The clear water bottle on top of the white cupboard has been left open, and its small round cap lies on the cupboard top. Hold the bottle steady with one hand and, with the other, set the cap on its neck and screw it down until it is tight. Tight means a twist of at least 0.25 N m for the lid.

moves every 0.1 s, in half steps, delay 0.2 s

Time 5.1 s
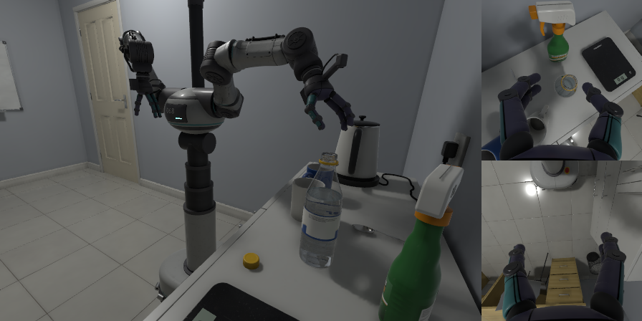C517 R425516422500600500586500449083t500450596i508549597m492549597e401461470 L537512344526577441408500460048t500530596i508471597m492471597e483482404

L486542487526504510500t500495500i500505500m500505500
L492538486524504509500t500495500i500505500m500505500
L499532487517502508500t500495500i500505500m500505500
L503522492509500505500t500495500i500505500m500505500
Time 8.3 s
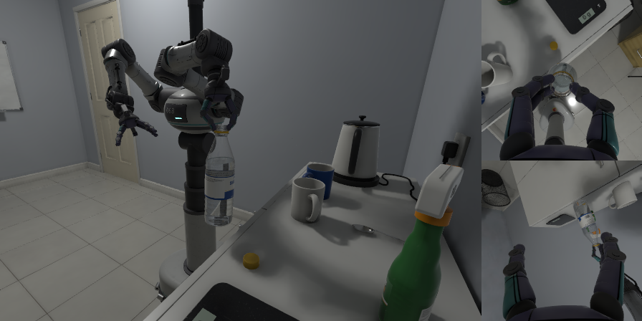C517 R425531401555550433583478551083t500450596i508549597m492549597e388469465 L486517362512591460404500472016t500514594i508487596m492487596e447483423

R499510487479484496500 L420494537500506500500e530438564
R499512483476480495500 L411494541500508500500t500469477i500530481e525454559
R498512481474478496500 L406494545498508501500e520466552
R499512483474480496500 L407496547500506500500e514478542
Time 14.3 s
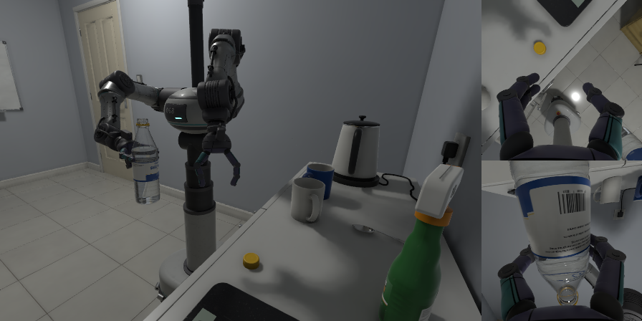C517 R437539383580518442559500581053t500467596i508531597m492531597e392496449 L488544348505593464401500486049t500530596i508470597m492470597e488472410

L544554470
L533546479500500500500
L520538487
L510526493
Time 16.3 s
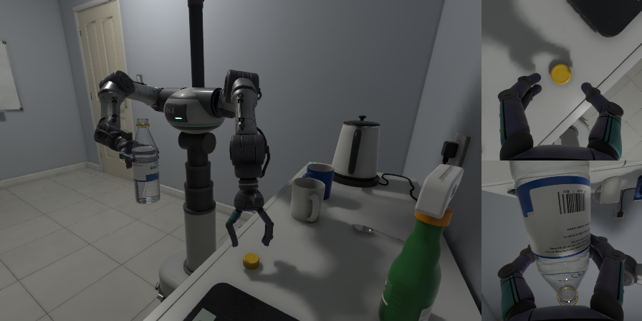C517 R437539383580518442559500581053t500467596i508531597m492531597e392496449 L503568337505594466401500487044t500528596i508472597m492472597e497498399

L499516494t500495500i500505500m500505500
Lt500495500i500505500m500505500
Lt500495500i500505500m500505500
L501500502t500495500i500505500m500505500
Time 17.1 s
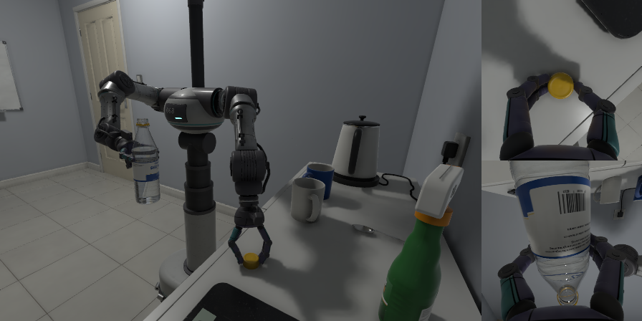C517 R437539383580518442559500581053t500467596i508531597m492531597e392496449 L503574335505594466401500487028t500519596i508481597m492480597e496507398

L500496500t500467476i500528485m500529485
L497478508t500474485i500523490m500524490
L492458517502500499500t500475487i500522491m500523491
L477442527t500475486
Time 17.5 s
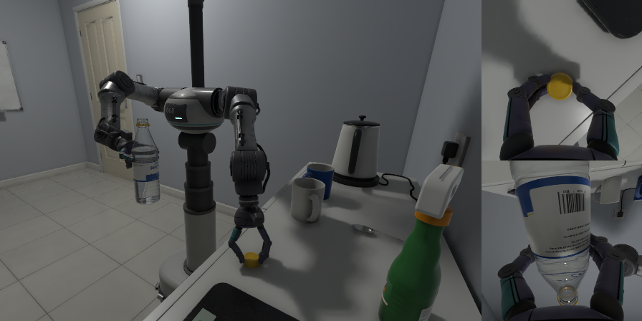C517 R437539383580518442559500581053t500467596i508531597m492531597e392496449 L503574335505594466401500487022t500516595i508482596m492481596e496507398

L462432534504500498500
L451426538506500499500
L448424540506500498500
L446422543506500498500
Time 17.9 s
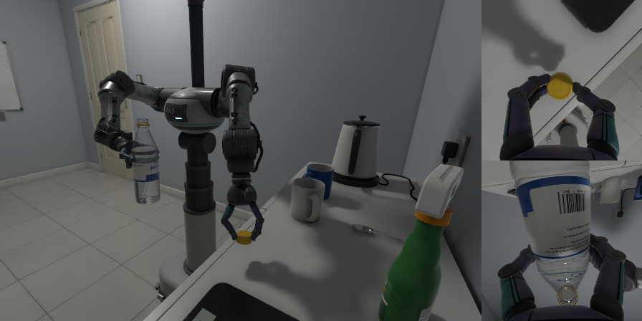C517 R437539383580518442559500581053t500467596i508531597m492531597e392496449 L498563340505594467401501487023t500516595i508482596m492481596e494491401

L445422543506500498500
L444424542506500498500
L446426541506500498500
L444424542506500498500
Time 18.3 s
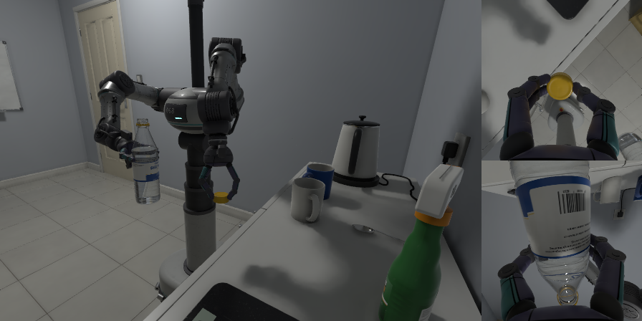C517 R437539383580518442558500581053t500467596i508531597m492531597e392496449 L486546349506595471401503487023t500516595i508482596m492481596e486475408

L444424542506500498500e478460544
L444424542506500498500
L445424539506500498500
L443424540506500498500
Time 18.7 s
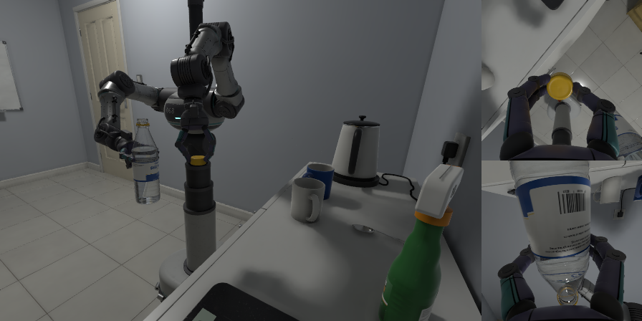C517 R437539383580518442558500581053t500467596i508531597m492531597e392496449 L474530358508596475401505488023t500516595i508482596m492481596e479465418

L442426542
L439434546504500500500
L436448549
L436468549504500498500
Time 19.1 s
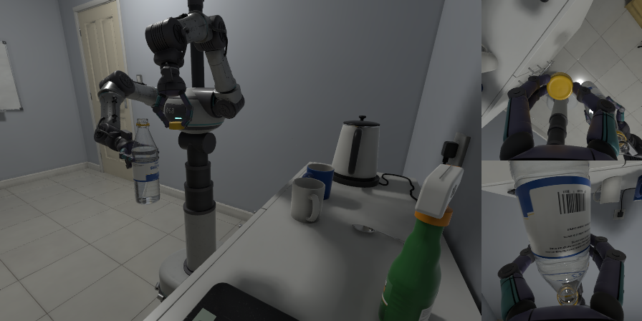C517 R437539383580518442559500581053t500467596i508531597m492531597e392496449 L461513366510597478401507488023t500516595i508482596m492481596e473459427

L438484548
L446494543
L455498537
L464500528
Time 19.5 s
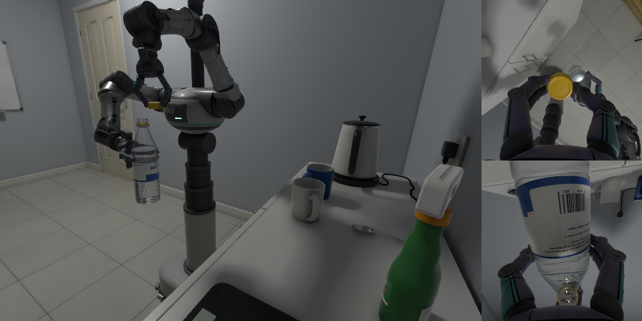C517 R437539383580518442559500581053t500467596i508531597m492531597e392496449 L447506376510597480401508488023t500516595i508482596m492481596e466457435

L475500522
L484500513
L491498508
L495498504
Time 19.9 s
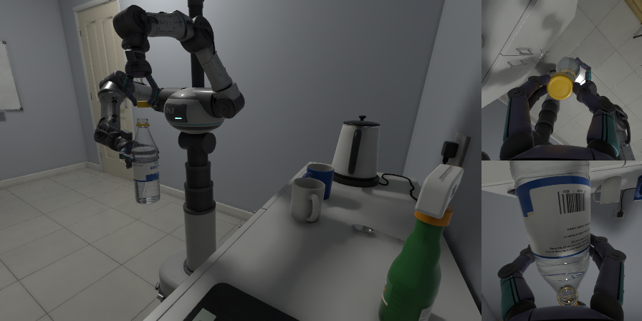C517 R437539383580518442559500581053t500467596i508531597m492531597e392496449 L439506383510597480401508488023t500516595i508482596m492481596e462458439

hold
hold
hold
hold
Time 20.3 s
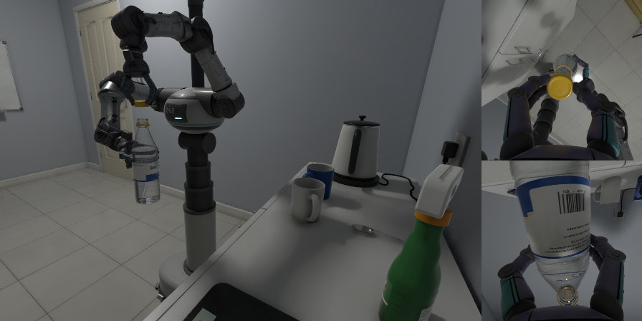C517 R437539383580518442559500581053t500467596i508531597m492531597e392496449 L438506384510597480401508488023t500516595i508482596m492481596e461458440

Lt500475487i500523490m500524490
L503500501
hold
hold
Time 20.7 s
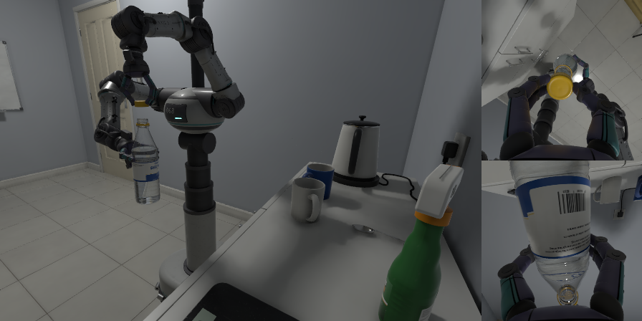C517 R437539383580518442559500581053t500467596i508531597m492531597e392496449 L438506384510597480401508488023t500516595i508482596m492481596e462458440

hold
L499516498494500502500e504498500
L498532496490500502500e506498499
L499530498e505498496
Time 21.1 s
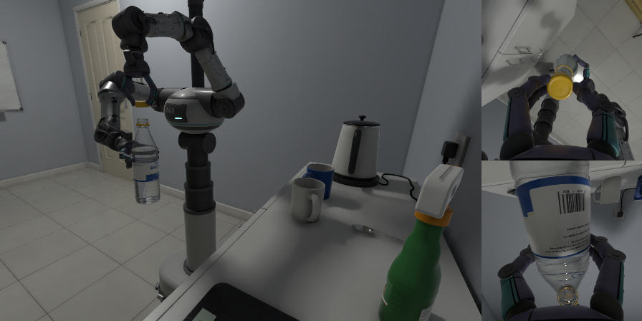C517 R437539383580518442559500581053t500467596i508531597m492531597e392496449 L438506384510597480401508488023t500516595i508483596m492481596e462458440

L500522500e502500495
L500518500e500502496
L501514502
L501510502
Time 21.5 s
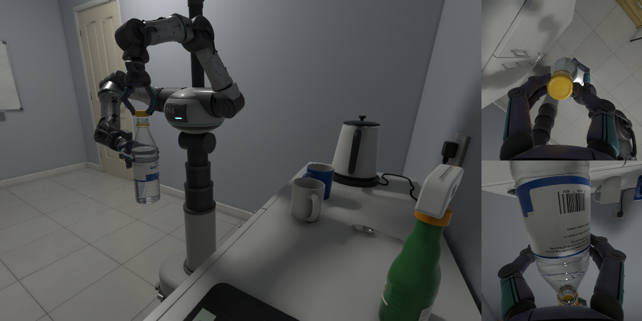C517 R437539383580518442559500581053t500467596i508531597m492531597e392496449 L438512383510597476401507488023t500516595i508483596m492481596e463457439

L500508500
L500506500
Lt500474486i500524489m500525489
Lt500471482i500527486m500528487
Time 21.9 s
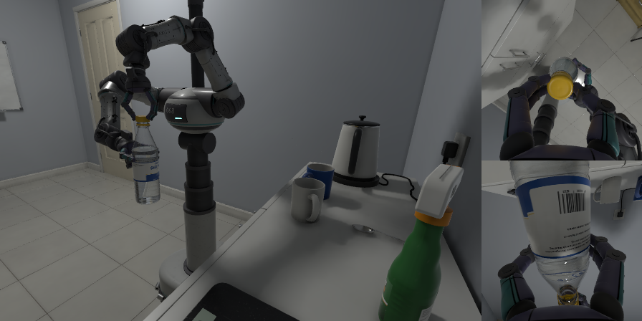C517 R437539383580518442558500581053t500467596i508531597m492531597e392496449 L438514383509597476401507488023t500516595i508482596m492481596e462458439

Lt500468478i500529484m500530484
L501500502500504500500t500467476i500530482m500531483
L501502502499524498500
L501502502499548498500t500468477
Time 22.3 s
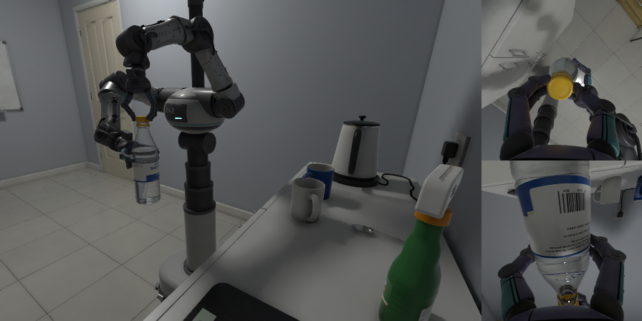C517 R437539383580518442558500581053t500467596i508531597m492531597e392496449 L438515383509597476401506488023t500516595i508483596m492481596e462458439

L501502502500574496500
L503502503499592494500
L503502503499602494500
L502502504500604496500e568500460
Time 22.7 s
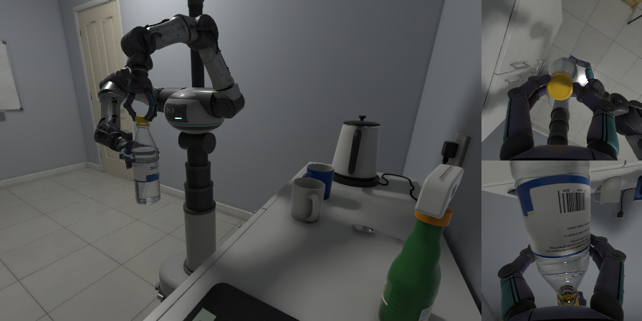C517 R437539383580518442559500581053t500467596i508531597m492531597e392496449 L438515383502596474402508520022t500516595i508483596m492481596e467456437

L503502501498604496500
L503502501498604496500
L503502501498604496500
L503502501499604494500
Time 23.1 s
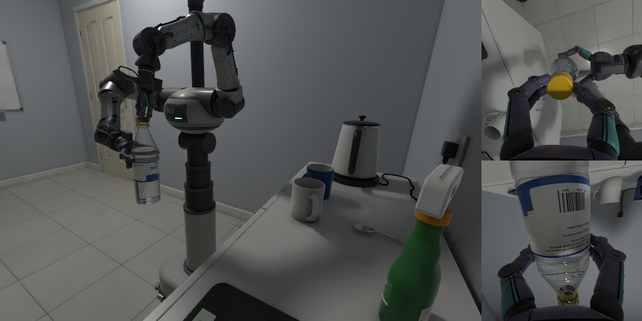C517 R437539383580518442559500581053t500467596i508531597m492531597e392496449 L438515383486597478443511582022t500516595i508483596m492481596e481456430

L502502499498604494500
L502502499498604496500e528538453
L504502498500604496500
L504502498500604496500
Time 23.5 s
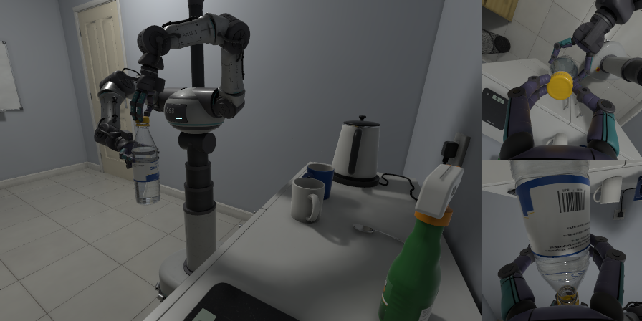C517 R437539383580518442559500581053t500467596i508531597m492531597e392496449 L438515384477597491516512598022t500516595i508483596m492481596e490461421

L502500499498602496500
L502500499498602496500
L502500499498604494500
L502500499499604494500
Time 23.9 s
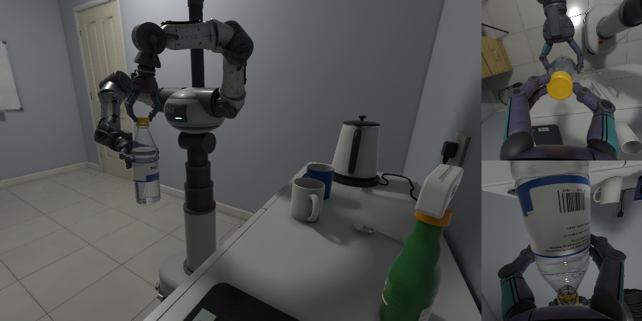C517 R437539383580518442559500581053t500467596i508531597m492531597e392496449 L438515384480598508579511560022t500516595i508483596m492481596e492469413

L500500500500602496500
L499500498500602496500t500472484i500526487m500527487e472522486
L499500498498604496500t500476489i500522490m500524490
L500500500498602496500
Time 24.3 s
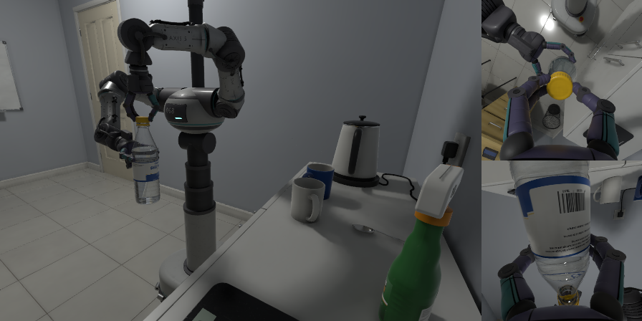C517 R437539383580518442559500581053t500467596i508531597m492531597e392496449 L439515383494598518599508488022t500516595i508483596m492481596e486473409

L498500501499602494500t500474486i500523489m500525489
L498500501499600494500t500474486i500521490m500523490
L498500501498588496500m500522490
L498500501499572498500t500472484i500522489m500524489
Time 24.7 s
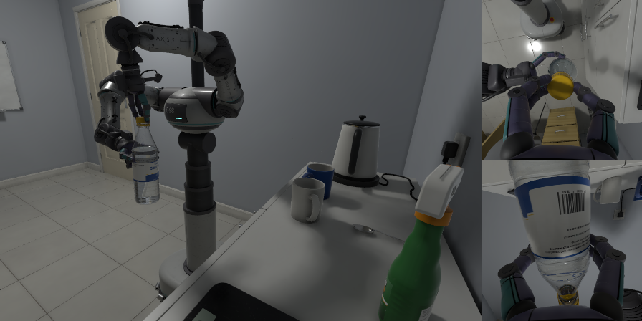C517 R437539383580518442559500581053t500467596i508531597m492531597e392496449 L439515383511598515563505422023t500517595i508483596m492482596e480476408

L500500500501558497500t500469481i500525487m500526487
L498500501501550497500t500467477i500527486m500529485e501506497
L499500503499546498500t500466475i500528485m500530484
L501500502499538498500
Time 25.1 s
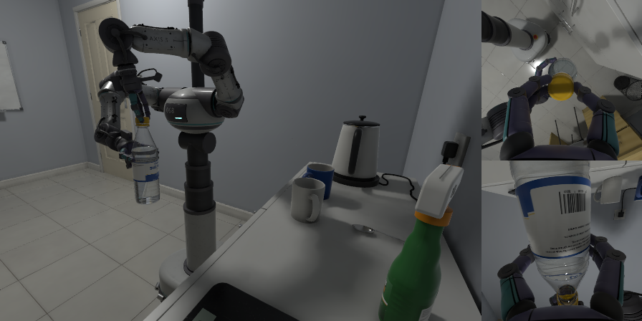C517 R437539383579518442559500581053t500466596i508531597m492531597e392496449 L439515383519598506513504401023t500517595i508484595m492482596e478476408

L501498502500524500500
hold
L500500500500504500500
hold
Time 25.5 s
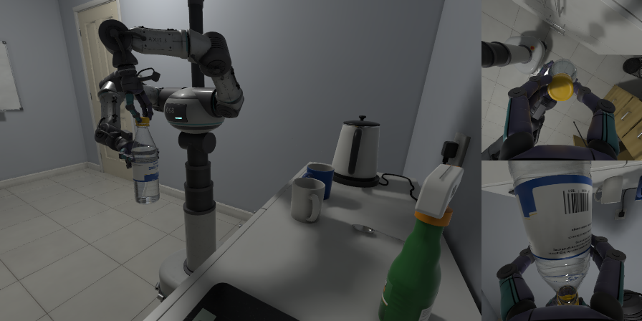C517 R437539383579518442559500580052t500467595i508531597m492531597e392496449 L439515383521598501487503401022t500517595i508484595m492482596e479476408

Rt500535490i500470492m500471492 L499500503500502500500
Rt500513499i500489499m500489499 L501498502500488500500
Rt500499500i500501500m500500501 L501496502501474502500
Rm500501500 L501496502501470502500
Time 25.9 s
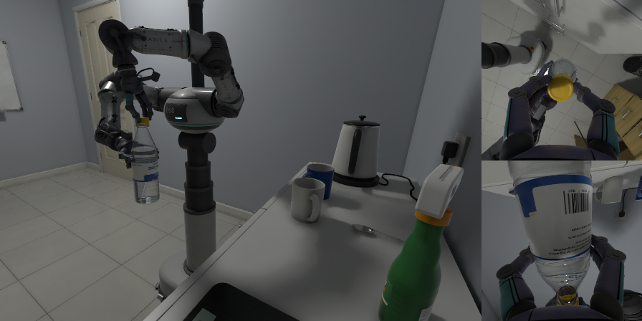C517 R437539383579518441560500580053t500467595i508531597m492531597e391496449 L439515383521598501487503401022t500517595i508484595m492482596e479476408

Rt500501500 L501498502500474500500
Rt500501500i500499500m500499500 L501498502500486500500
Rt500499500i500501500m500501500 L502498499
Rt500495500i500505500m500505500 L507498495
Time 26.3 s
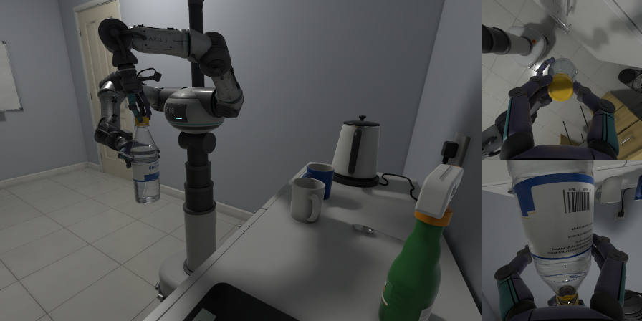C517 R437539383580518442559500581059t500464595i508534597m492534597e392496449 L439515383520598505507504400022t500517595i508485595m492482596e478476408

R499498503t500492501i500509500m500510500 L514498492502498499500
R489496509t500491501i500511500m500511500 L524496485502494499500
R477494518t500491501i500511500m500510500 L533496479502488499500
R467494525i500506500 L542494476503478501500
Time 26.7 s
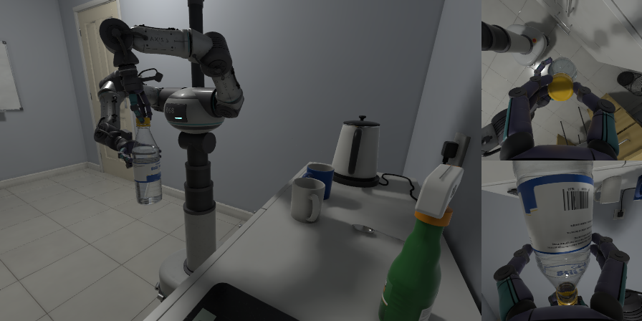C517 R437539383580518442559500581069t500459595i508539597m492539597e392496449 L440515382520598506509504401022t500517595i508485595m492482596e479476408

R464492528 L549496472503466501500
R462492529 L556498469502452499500
R464490528 L562498467502442499500e533516490
R469492524 L565498470502430499500
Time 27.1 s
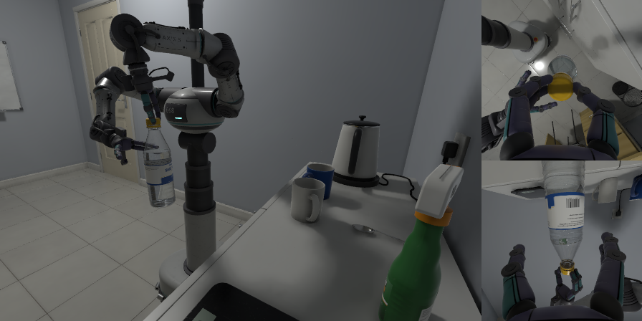C517 R431538387580518442559500581083t500450596i508549597m492549597e386492452 L449515376518598511526506404022t500517595i508485595m492482596e485477407

R476494519 L566498472502420499500
R486496513 L563498475500414500500
L560498478500410500500i500526486m500531483
L559498481500408500500
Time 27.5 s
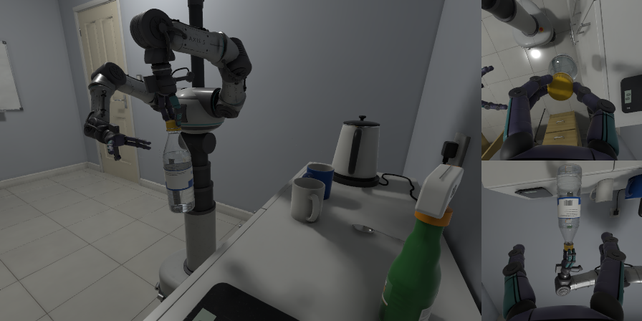C517 R424536392580518442559500581083t500450596i508549597m492549597e382489455 L463515370510597520570507429022t500517595i508485595m492482596e492480405

L559500481500406500500
L559500481500406500500
L560498483500406500500
L560498483500406500500e549510512
